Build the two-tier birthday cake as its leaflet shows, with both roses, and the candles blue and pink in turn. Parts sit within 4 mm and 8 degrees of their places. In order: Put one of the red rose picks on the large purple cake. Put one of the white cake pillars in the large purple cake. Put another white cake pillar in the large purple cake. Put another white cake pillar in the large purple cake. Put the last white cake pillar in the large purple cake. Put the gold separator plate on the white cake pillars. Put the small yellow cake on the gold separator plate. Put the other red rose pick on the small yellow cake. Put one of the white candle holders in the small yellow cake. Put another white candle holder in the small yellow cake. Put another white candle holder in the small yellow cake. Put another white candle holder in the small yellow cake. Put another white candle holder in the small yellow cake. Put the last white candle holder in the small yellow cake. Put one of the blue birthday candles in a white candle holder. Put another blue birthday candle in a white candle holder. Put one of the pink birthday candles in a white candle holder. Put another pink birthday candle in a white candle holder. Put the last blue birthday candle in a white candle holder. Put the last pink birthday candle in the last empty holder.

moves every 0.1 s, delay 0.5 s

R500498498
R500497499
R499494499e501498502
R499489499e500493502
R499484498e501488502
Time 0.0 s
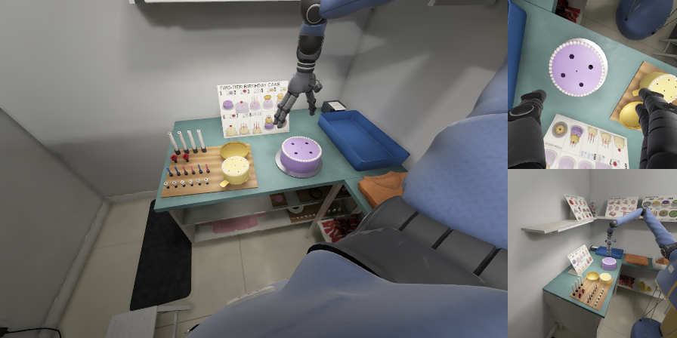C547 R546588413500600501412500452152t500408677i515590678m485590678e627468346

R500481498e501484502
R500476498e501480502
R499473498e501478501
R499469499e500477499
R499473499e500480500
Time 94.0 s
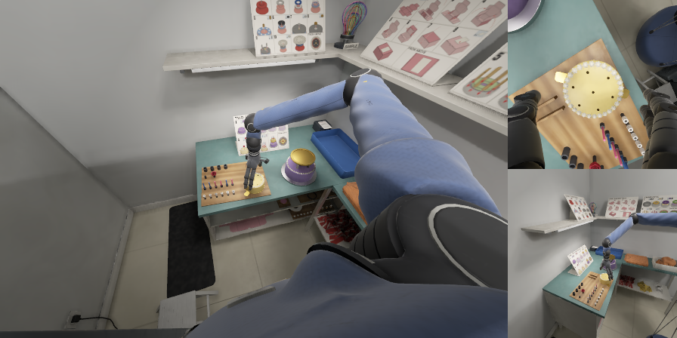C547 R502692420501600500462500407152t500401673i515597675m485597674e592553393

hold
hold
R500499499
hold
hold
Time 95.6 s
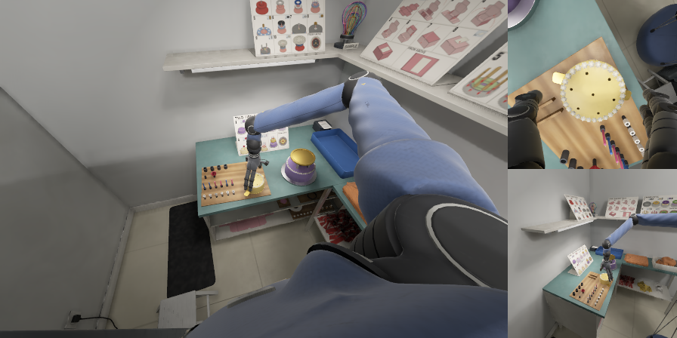C547 R502695420500600500462500407152t500407675i515594676m485595676e591554393

hold
Rt500501500i500499500m500498500
Rt500505502i500495501m500495501
R499498499t500501500i500500499m500499500
Rt500502499i500499499m500498499
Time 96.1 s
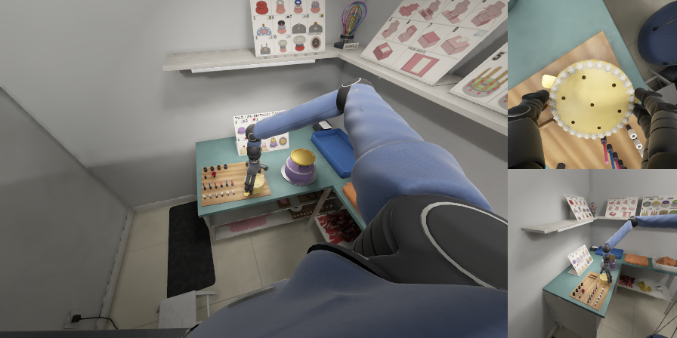C547 R502706420500600500462500407144t500415677i515581679m485581678e589560394

Rt500502498i500497499m500497499
Rt500503499i500496500
Rt500504500i500495500m500495500
Rt500504500i500495500m500495500
Rt500504500i500495500m500495500
Rt500503500i500495500m500495500
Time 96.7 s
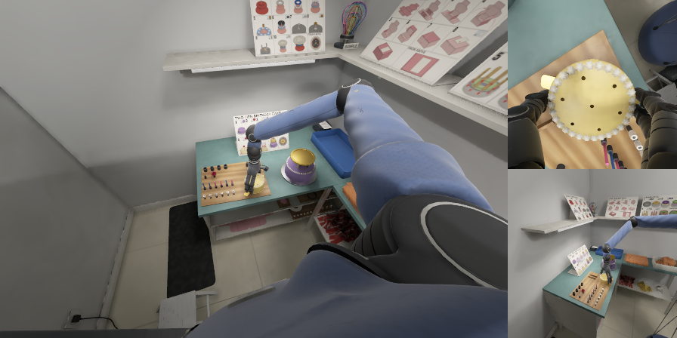C547 R502706420499600500462500407138t500419677i515579678m485578679e589560394

Rt500498500i500499500m500499500
Rt500503501i500497501m500497501
Rt500508502i500494501m500494501
Rt500512502i500492501m500491501
R500498499
R500496499t500511501i500491501m500490501
R499493499i500491501m500490501
R499487499501501499500i500491501
R501478499i500491501m500490501
R507465502500501500500
R516453505500503500500
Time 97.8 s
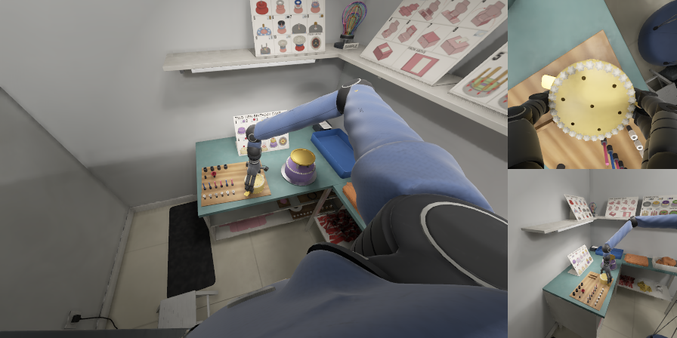C547 R502706420499600500462500407122t500426677i515570678m485570678e589560394

R524450509500506500500e527474492
R531453512500509500500t500510501i500491500m500490500
R537458516499513499500
R542463517499516499500
R544468518500518499500
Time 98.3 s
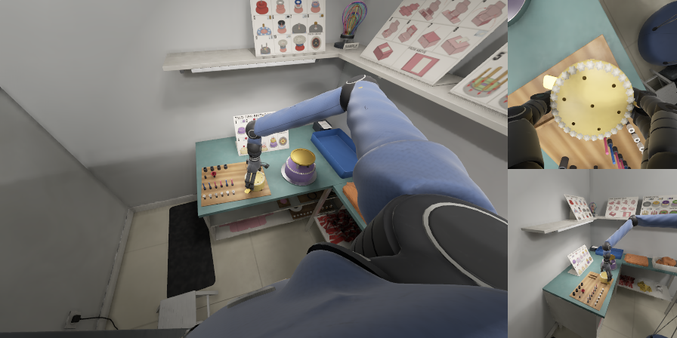C547 R504695421500600501461500408118t500428677i515568679m485568678e596554392

R546470519500519499500
R547472519500520499500e528493484
R548476520500521499500e528493484
R548479519500520499500t500511500i500491500m500491500e524496485
R550481520500519499500e523497485
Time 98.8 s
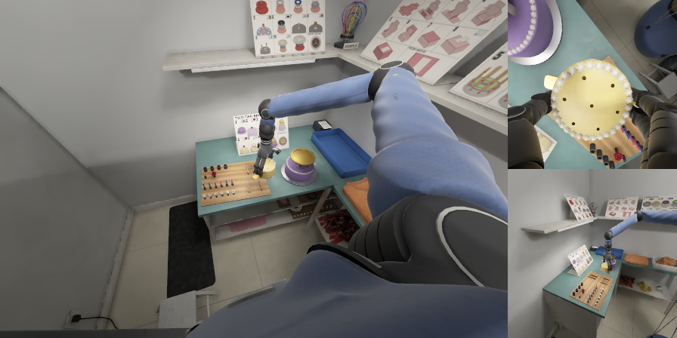C547 R519676428500600500445500417114t500429677i515566678m485565678e609545387

R550486520500518499500e521501486
R552487521501516500500e519500486
R551493521501513499500
R551498520500511499500
R543506517500507499500
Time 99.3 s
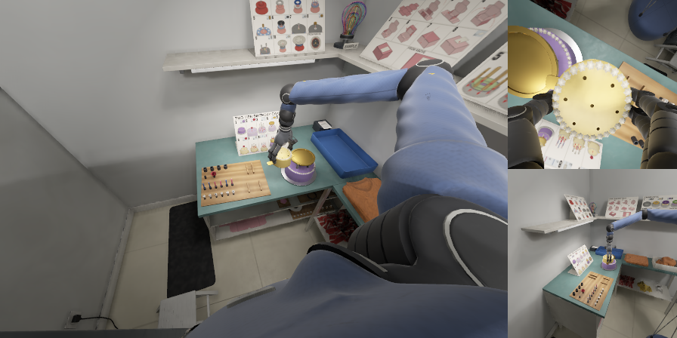C547 R544664439500600500419500442111t500431677i515565678m485565678e626542377

R533514512501503499500t500511500i500490500m500490500
R518518506501501499500
R506515501
R499507499
hold
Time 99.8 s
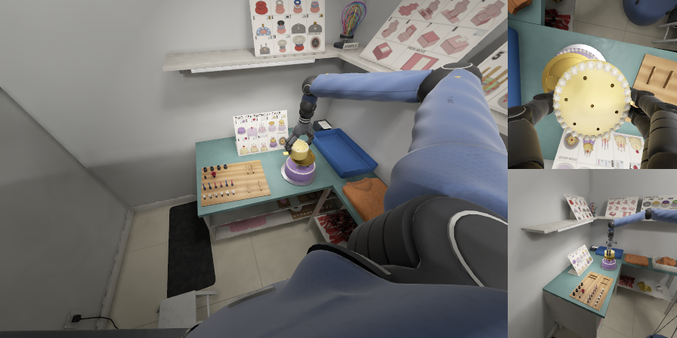C547 R571660450500600500406500466108t500432677i515564678m485563678e636542370

hold
hold
hold
hold
hold
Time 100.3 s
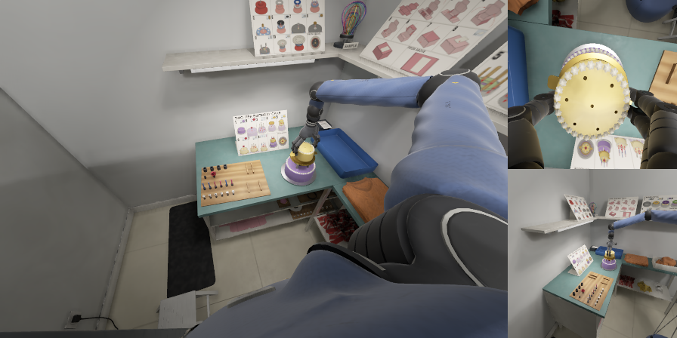C547 R580669454501600500405500468106t500434676i515562678m485561678e637546369

R498497498
Rt500512500i500490500m500490500
hold
hold
hold
R500497499500500501500
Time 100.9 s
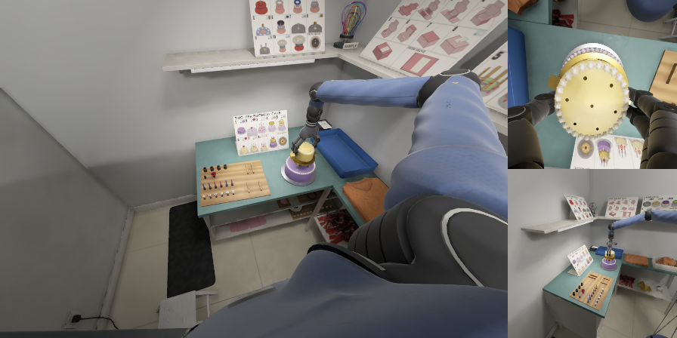C547 R580669454501600500405501468104t500435676i515561678m485560678e637546369

R500499499501500502500
R500500498501500502500t500509501i500492500m500492501
R500501498
R500501498500500501500
R500502498m500493500
R500502498
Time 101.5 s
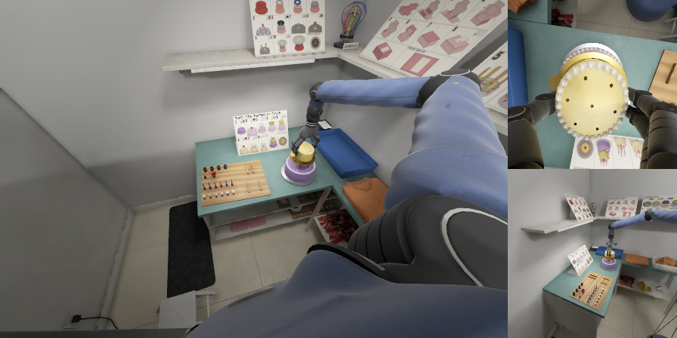C547 R580669454500600500405500468101t500436676i515560678m485559678e637546369

R500501498
R499501498e496499504
R499502498
R500496498
hold
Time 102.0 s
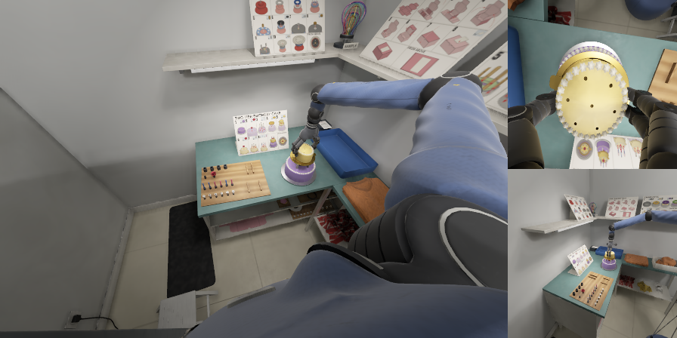C547 R580671454498600501405498468101t500436677i515559678m485559678e638547368

R500497499
hold
hold
hold
R500498498t500506501i500495501m500496501
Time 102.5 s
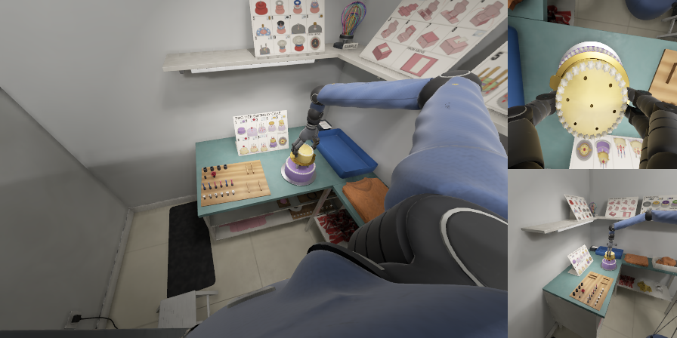C547 R580672454498600501405498468100t500436677i515559678m485558678e638546368

Rt500499502i500504502m500502501
Rt500486503i500514503m500518503
Rt500475500i500527500m500523501
Rt500475498i500522499m500526498
R499498499t500486497
Rt500495499i500508498m500510498
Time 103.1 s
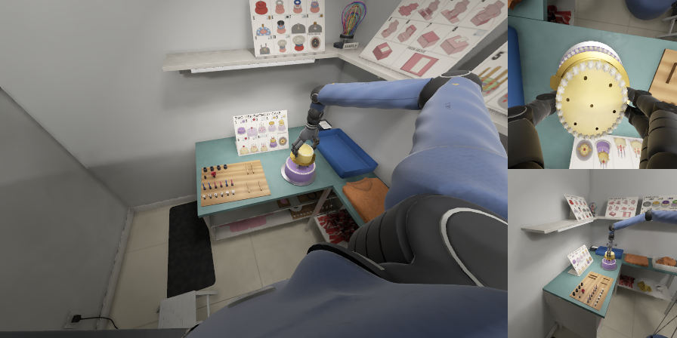C547 R580672454498600501405498468100t500436677i515559678m485559679e638546368

Rt500498499
hold
R500494498t500508500i500493500m500491500
R500485498t500512500i500488500m500488500
R499475499t500512500i500489500m500489500
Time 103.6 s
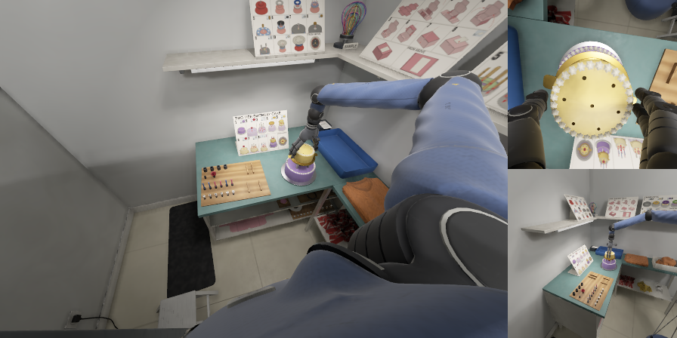C547 R580672454498600501405498468152t500410677i515585679m485586679e638546368

R497467499t500509499i500490499m500490499
R489469497t500507500i500489500m500489500
R474477497t500506500i500489500m500489500
R457489495500499499500t500506500i500488500m500488500
R442496495t500507500i500489500m500489500
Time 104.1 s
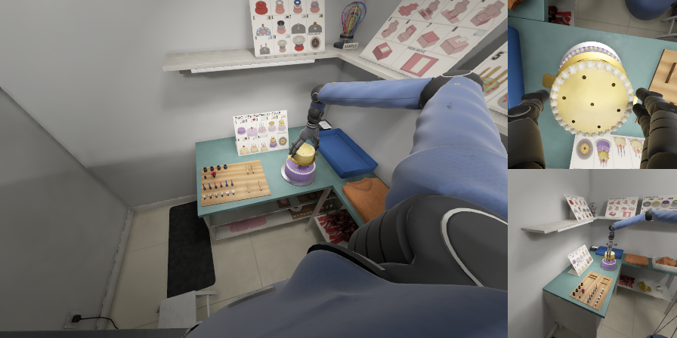C547 R580670454498600501405498468145t500415677i515582679m485582679e639546368

R435501494500498500500t500507500i500489500m500489500
R432503493t500508500i500488500m500488500e462500526
R432504492500497500500t500509500i500488500m500488500e459500526
R433505492500497500500t500509500i500488500m500488500e455502526
R433507492500496500500t500509500i500488500m500488500e453506525
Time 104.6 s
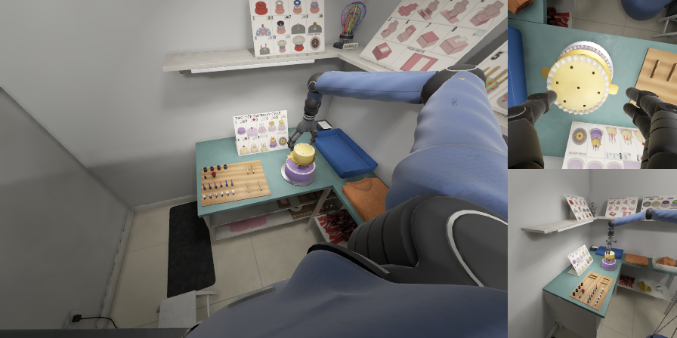C547 R567658453498600501405499468113t500429677i515564678m485564678e633543372

R433507493500496500500t500509500i500488500m500488500e451504524
R433509493500496500500t500509500i500489500m500488500e450505523
R432510493500496500500t500511500i500495500m500495500
R433511493500495500500t500512500i500496500m500495500
R435514493500495500500t500512500m500498500
